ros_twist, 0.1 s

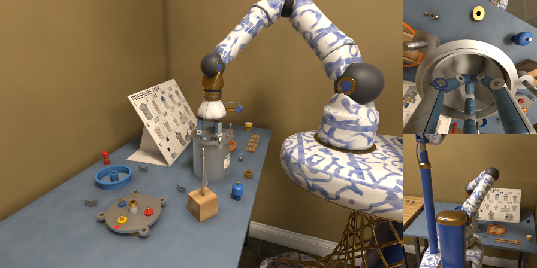R 457 34 128, 0 1 -100, 17 99 1, 2, tips 0 -10 146, 8 4 146, -8 4 146. Base. Camera 257 726 453, 30 -88 -38, -95 -32 0

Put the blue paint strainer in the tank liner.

twist: {linear: {x: -0.002, y: -0.001, z: 0.200}, angular: {x: 0.00, y: 0.00, z: 0.00}}
gripper: {position: 0.004}
thumb: {thumb_x: 0.000, thumb_y: 0.000, thumb_z: 0.000}
index: {index_x: 0.000, index_y: 0.000, index_z: 0.000}
middle: {middle_x: 0.000, middle_y: 0.000, middle_z: 0.000}
cmd_vel: {linear: {x: 0.000, y: 0.000}, angular: {z: 0.00}}
